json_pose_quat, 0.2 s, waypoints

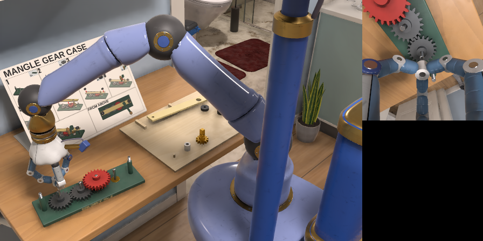R 426 386 91, 0 0 -100, -38 93 0, 15, tips 0 -16 131, 13 7 132, -14 7 132. Base. Camera -393 658 843, 62 -53 -58, -66 -75 -1
{"arm": {"position": [0.426, 0.386, 0.091], "rotation": [0.000, 0.194, -0.981, 0.001], "gripper": 0.015, "thumb": [0.000, -0.016, 0.131], "index": [0.013, 0.007, 0.132], "middle": [-0.014, 0.007, 0.132]}, "base": [0.000, 0.000, 0.000]}

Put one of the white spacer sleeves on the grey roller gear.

{"arm": {"position": [0.429, 0.386, 0.062], "rotation": [0.002, 0.194, -0.981, 0.001], "gripper": 0.000, "thumb": [0.000, -0.011, 0.129], "index": [0.006, 0.003, 0.127], "middle": [-0.006, 0.003, 0.127]}}
